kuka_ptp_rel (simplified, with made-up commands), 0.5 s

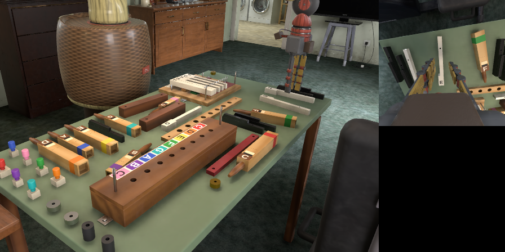R joints 3 55 20 51 0 54 19, 809 -35 92, 1 -1 -100, -37 -93 0, 39. Torso joints 265. Base. Camera 853 -1209 468, -31 84 -44, 93 36 3

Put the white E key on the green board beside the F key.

PTP_REL {A1 -0.27, A2 3.38, A3 0.55, A4 -1.49, A5 -0.02, A6 -2.45, A7 0.30}
GRIP(21.9)
